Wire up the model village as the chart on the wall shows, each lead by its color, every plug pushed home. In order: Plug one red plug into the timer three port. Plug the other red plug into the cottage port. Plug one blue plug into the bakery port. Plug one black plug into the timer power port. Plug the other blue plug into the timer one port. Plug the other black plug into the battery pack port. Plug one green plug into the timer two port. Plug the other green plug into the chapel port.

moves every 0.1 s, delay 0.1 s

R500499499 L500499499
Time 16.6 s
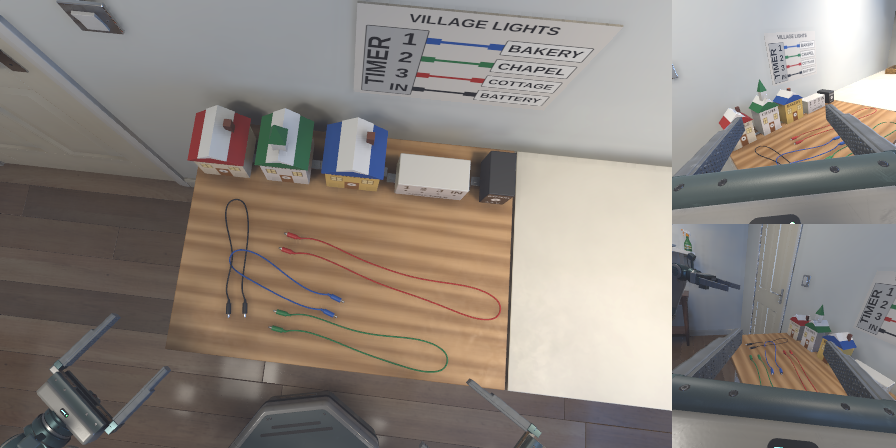C579 R544722204423507563563495577128e580796138 L407721234568507573573500432128e349793151

R500497499 L500497499
R500491499e500492500 L499491499e500492500
R499483499e499483500 L499483499e500483499
R499474499e500475501 L499474499e500475500
R499468498e504470502 L500468498e498471504
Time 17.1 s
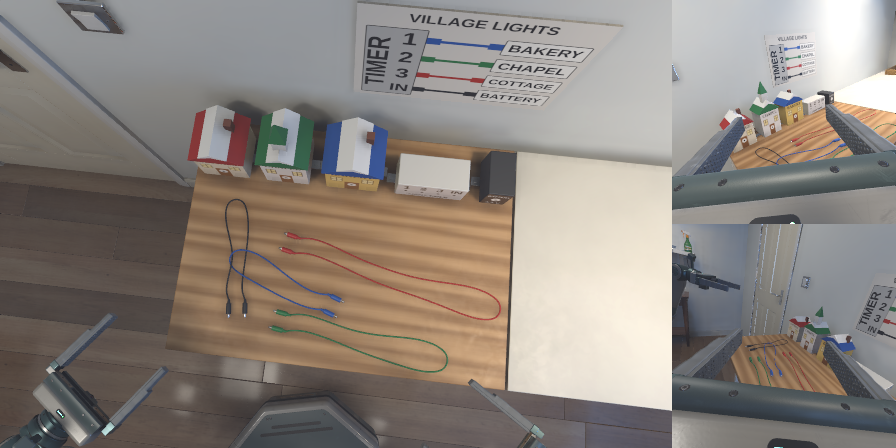C579 R544717204423507563563495577128e580792138 L407716234568507573573500432128e349788151

R500467499e505470503 L500468498e498470505
R500471499e503472502 L500471499e499472503
R500473499e500474501 L500473499e500474501
R499474498e499475500 L499473499e501475500
R499473498e499475500 L499473499e501474500
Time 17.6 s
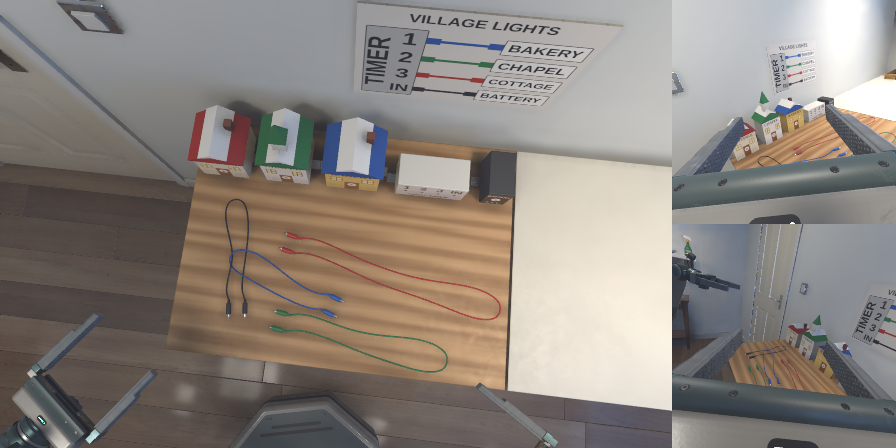C579 R544705204423507563563495577128e582781139 L407705234568507573573500432128e348778152

R499474499e499475500 L500473499e501475500
R500477499e496477499 L500477499e502477497
R500484499e493483498 L500484499e504483494
hold
hold
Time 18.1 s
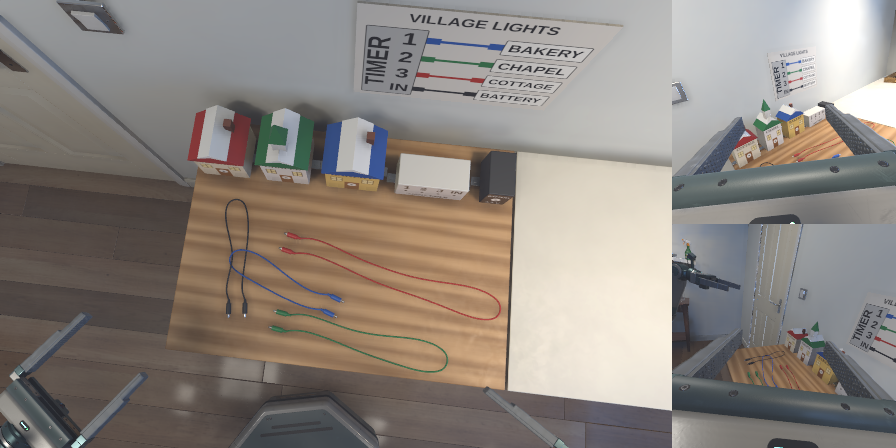C579 R544696204423507563563495577128e580771138 L407695234568507573573500432128e348768151

hold
hold
hold
hold
B501497498
B505488491
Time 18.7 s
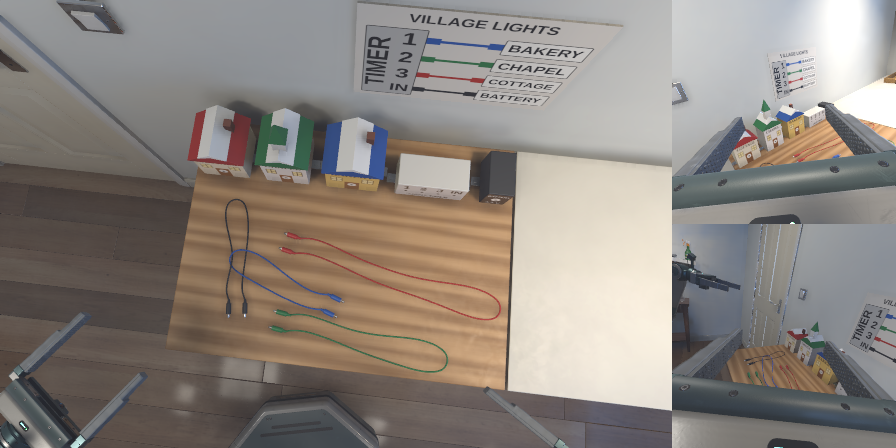C579 R544695204423507563563495577128e580770138 L407695234568507573573500432128e349767151

B511475482
L505499501 B515462473
B519452466
B521447462
B521447461
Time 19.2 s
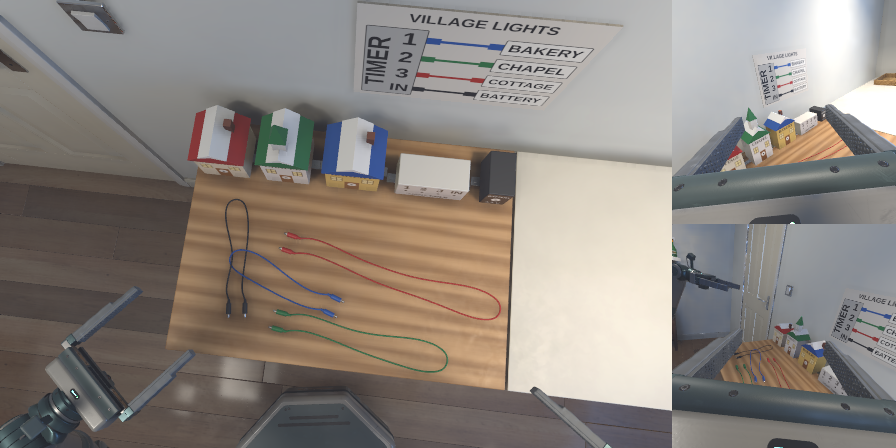C579 R566695205428507569569495572128e597770136 L432695246573507568568500426128e368767168

B518451464
B516459470
B512470478
B506484487
hold
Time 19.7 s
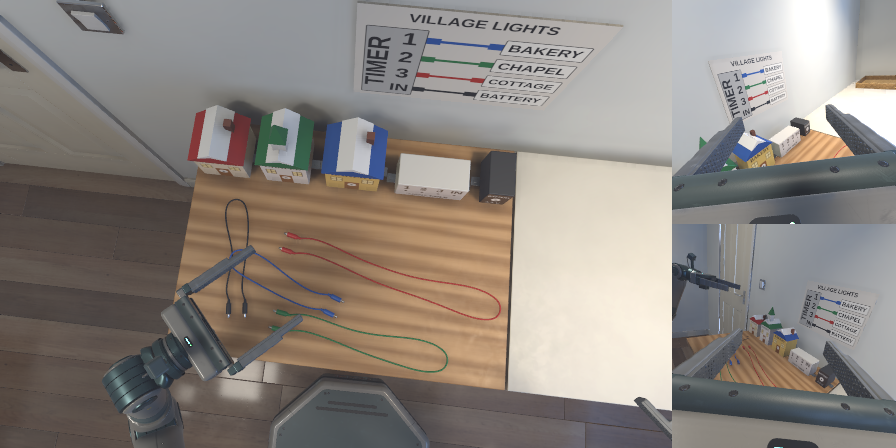C579 R603696202437507577577495563128e624770131 L474695260581508558558500419128e400767189

hold
hold
hold
hold
hold
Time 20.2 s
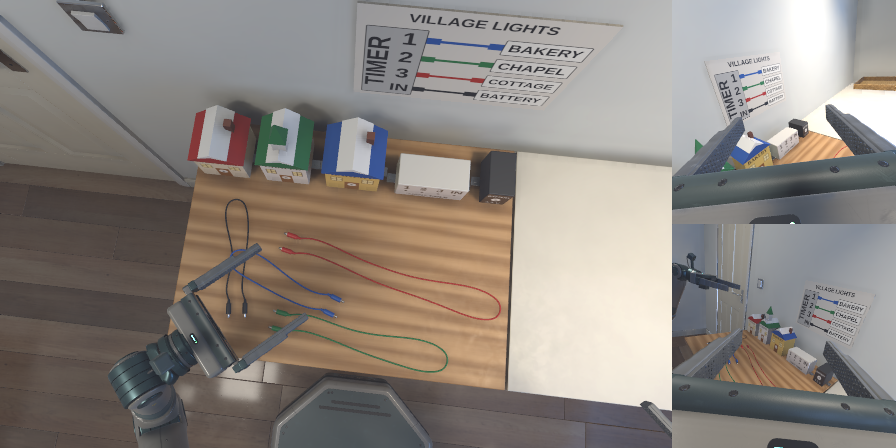C579 R603695202438507578578494563128e625770130 L475695260582507557558500418128e401767191

hold
hold
hold
hold
hold
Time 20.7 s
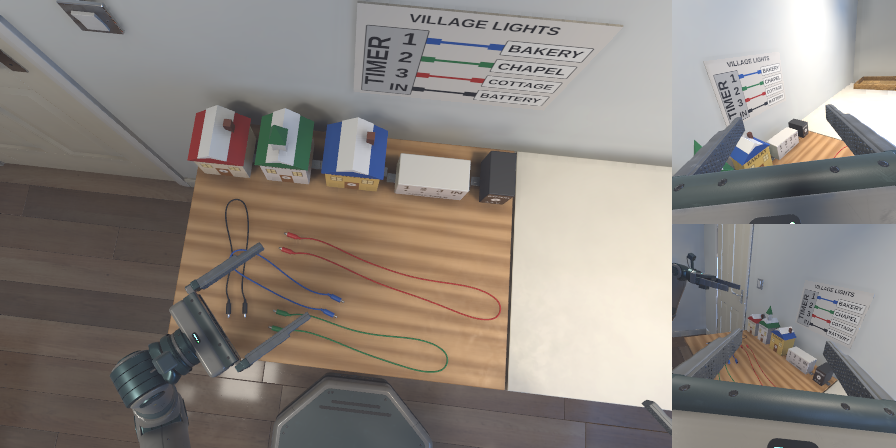C579 R604695202438507578578495563128e625770130 L475695260581507558558500418128e402767191

R494505507499499499460 L494509503498498503460
R488511516497498498460 L488520508496495506460
R480520529495497496460 L479534514492492510460
R475526537494496495460 L473544518490490513460
R471531543493496494460 L469551519487488515460
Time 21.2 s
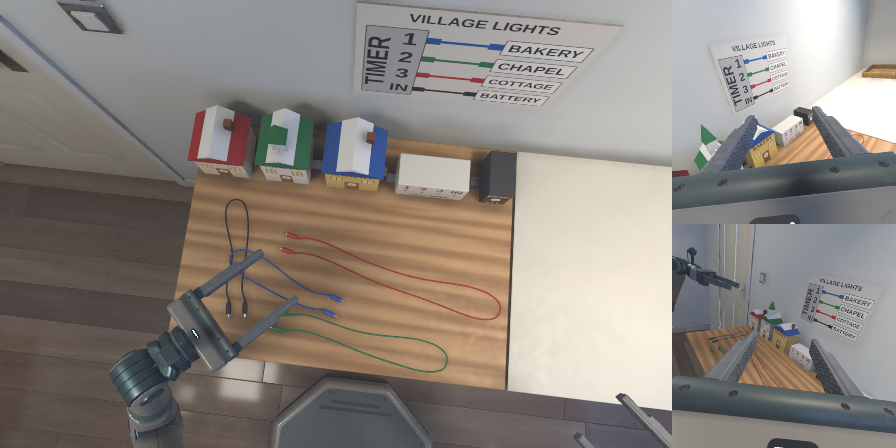C579 R599700209436512576576495565067e624771133 L471703264577517562563500422073e399766189

R468532545492495494476 L468556518486487515470
R465533544492495493500 L468558515484487516500
R463532542492495493500e492502530 L467560510483486516500e487495493
R459531538493496493500e489502532 L468560503482486516500
R455530535493496493500e487502533 L468561498481485516500
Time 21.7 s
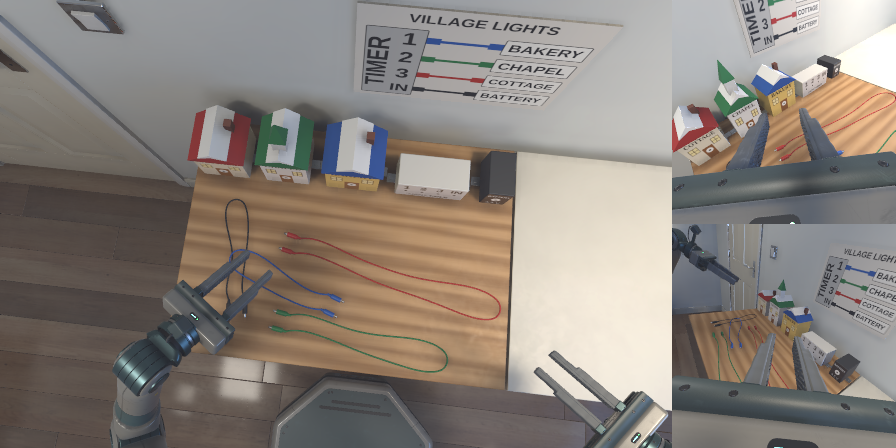C579 R584714228432526568570496571028e621772143 L457729271557548567577499436036e390764183

R451529531493496493500e485501533 L469561494479484515500
R448527528493495492500e484501534 L470560491478484514500
R446525524493495493500e481501536 L471557492479485513500e484487502
R444524521493495493500e477501536 L473552493480487511500e474478504
R443524520494496493500e473502536 L477542495484489509500e472475505
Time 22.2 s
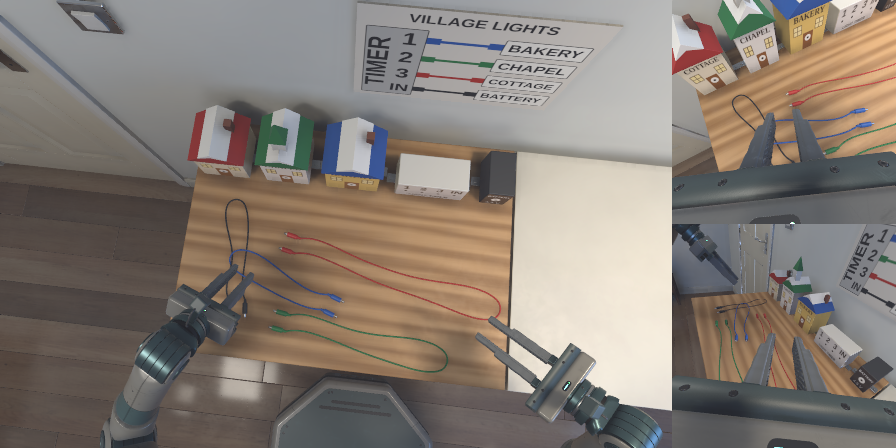C579 R562727242430540559564497577028e615773158 L444755269529576557589500455028e387762181

R442523519494496492500e470501537 L482530496488492506500e483483505
R443524520494496492500 L490517498493495503500e493492504
R444524520494495492500 L496507499
R445526522493495492500
R446526523493495492500
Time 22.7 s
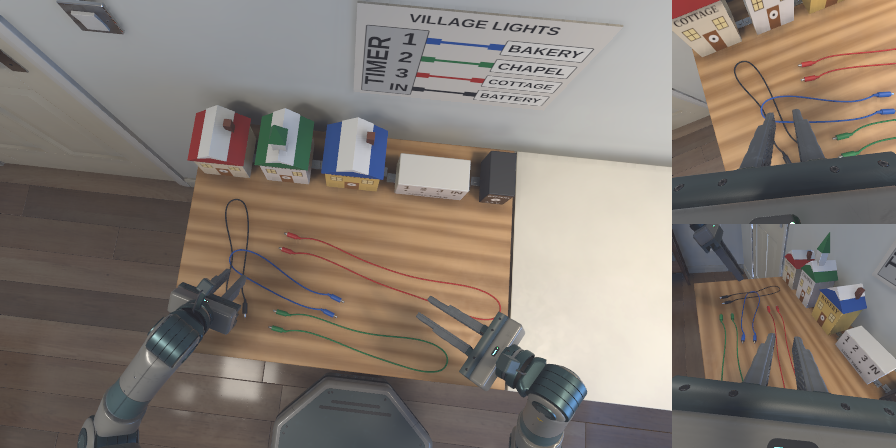C579 R537738251432554550558497581028e602773173 L438766268519586548593500464028e379755183

R447527524494495492500e464494533
R448527525494495492500e464493531
R449528525494495492500e464491531
R450528526494495491500e465488531
R451528527495495491500e465486531
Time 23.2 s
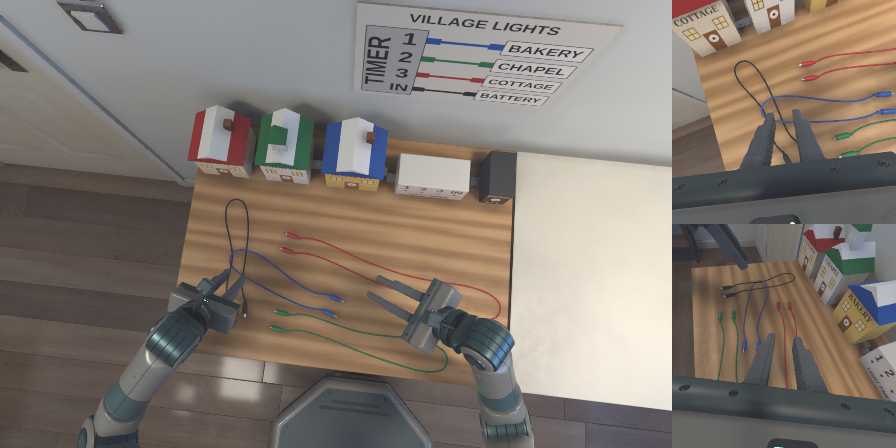C579 R514750262436566539551499586028e587770187 L438766268519586548593500464028e379755183

R451528528495495491500e465484530
R452528529495495491500e464482530
R452528530495495491500e463479530
R453527531495495491500e462477530
R454527531496495491500e461474529
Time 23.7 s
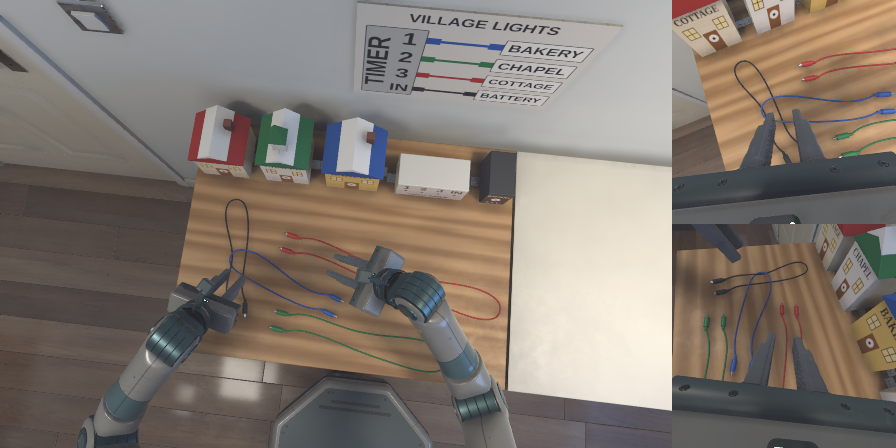C579 R492763275443578528543499590028e571763200 L438766268519586548593500464028e379755183

R456526529496495492500e461473528
R459524527497496492500e468469528
R467519522497497494500e479470526
R477513516498498495500e485474521
R488507509
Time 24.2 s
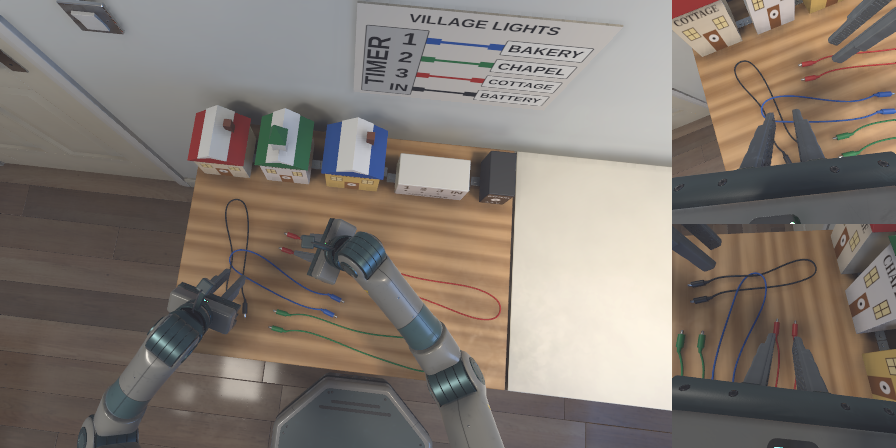C579 R474774287452585519537500593028e557751213 L438766268519586548593500464028e379755183

hold
R499500500
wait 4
R501498499 L501498498
R502498498
hold
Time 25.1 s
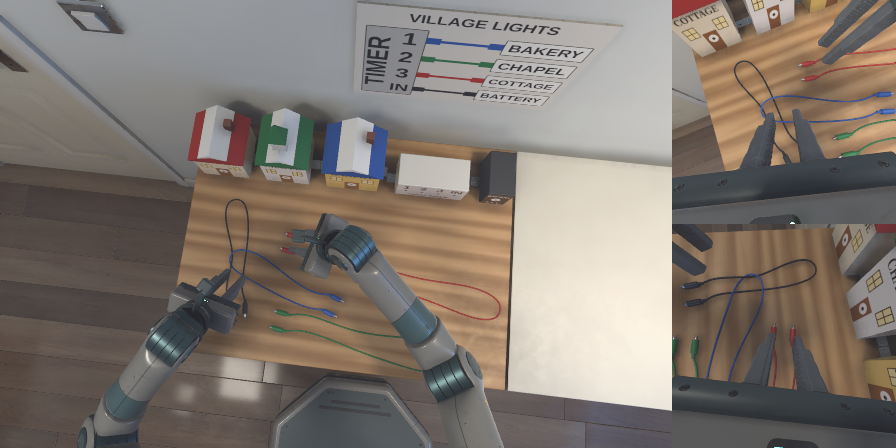C579 R472775289453586518536500593028e555748215 L438766268519586548593500464028e379755183

hold
L501498499
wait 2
R499503503500499500500
R498509507
R497516511
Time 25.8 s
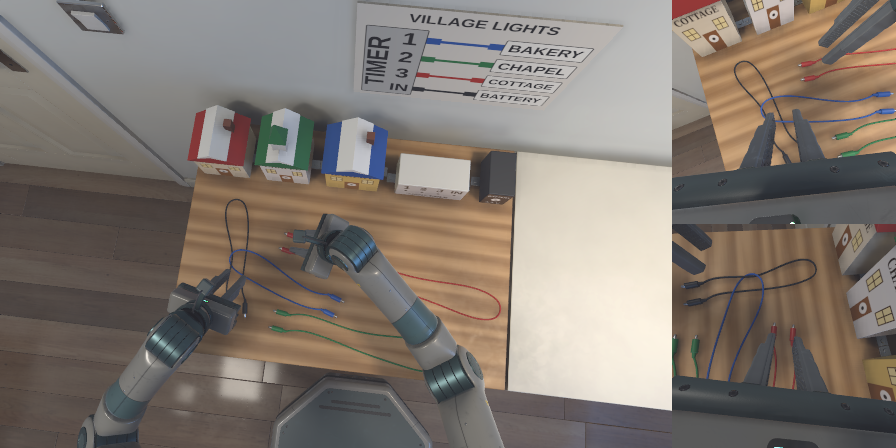C579 R472775289453586518536500593028e555748215 L438765268519586548593500464028e379755183

R496521513501499500500
R494522512e494494504
R493521510e497491506
R493517506e497493505
R495512504
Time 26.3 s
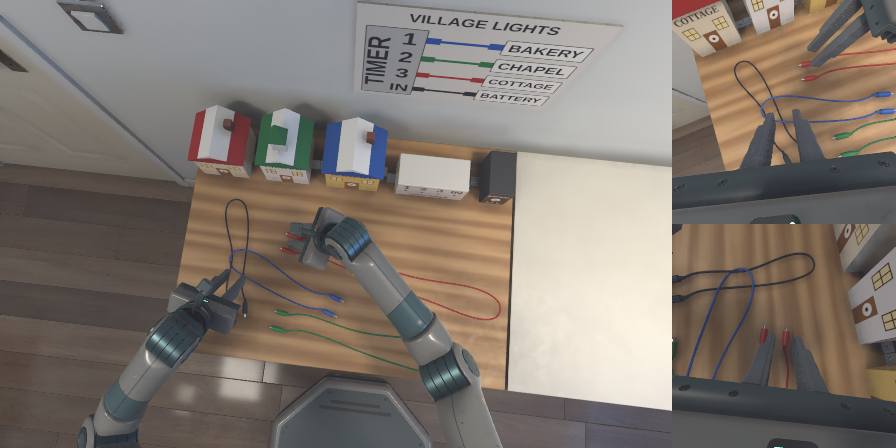C579 R469784294453586518535500594028e553745217 L438765268519586548593500464028e379755183

R497506501
R499502500
hold
hold
hold
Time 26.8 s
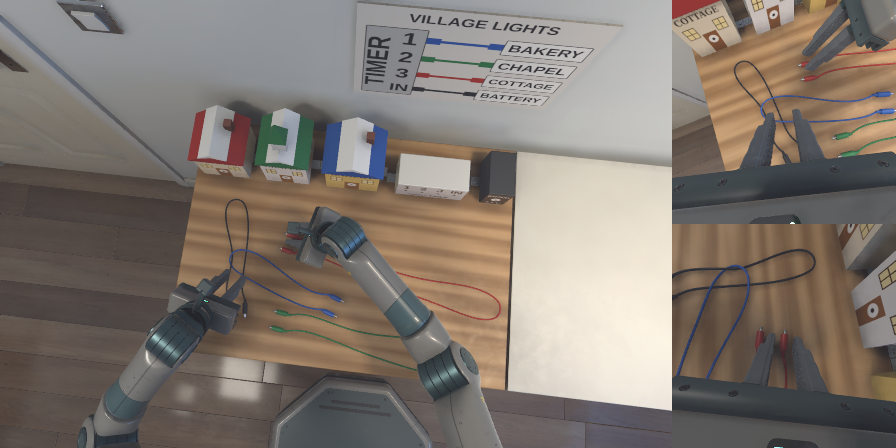C579 R468788295453586518535499594028e552744217 L438765268519586548593500464028e379755183

hold
R500500499
R500502499
R501504499
R501504499
R501504499
R501504498
